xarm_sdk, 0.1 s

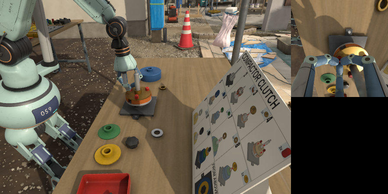R 452 123 80, 10 -2 -99, 98 -19 10, 7, tips 0 -10 130, 10 6 130, -10 6 132. Base. Camera 837 -500 480, -38 76 -52, 91 42 -6
arm.set_servo_cartesian([451.8, 123.3, 80.1, 174.0, -0.3, 78.8])
arm.set_gripper_position(39)
arm.move_thumb(0.0, -10.4, 129.7)
arm.move_index(9.6, 5.8, 130.3)
arm.move_middle(-10.5, 6.3, 132.4)
base.move(0.0, 0.0, 0.0)

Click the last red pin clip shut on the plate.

arm.set_servo_cartesian([453.1, 123.6, 65.4, 174.2, -0.1, 78.8])
arm.set_gripper_position(40)
arm.move_thumb(0.0, -11.9, 131.7)
arm.move_index(8.4, 5.0, 130.9)
arm.move_middle(-7.5, 4.3, 130.9)
base.move(0.1, 0.0, 0.0)
